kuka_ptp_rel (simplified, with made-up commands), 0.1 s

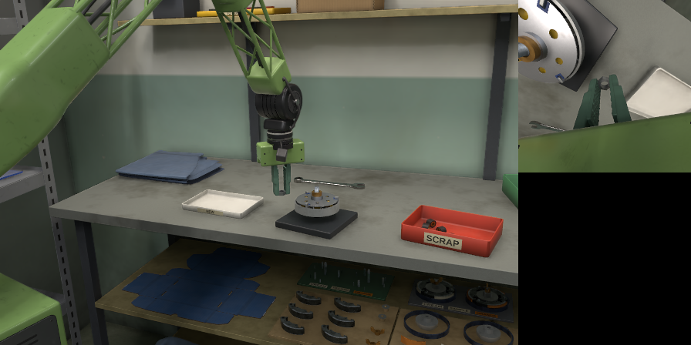R joints 0 49 101 0 31 -52, 883 -7 60, 0 0 -100, -78 62 0, 17. Torso joints 725. Base. Camera -145 -722 511, 76 58 -30, 60 -80 -4

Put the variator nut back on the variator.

PTP_REL {A1 0.82, A2 -0.41, A3 -0.37, A4 0.05, A5 0.79, A6 -4.62}
GRIP(0.0)
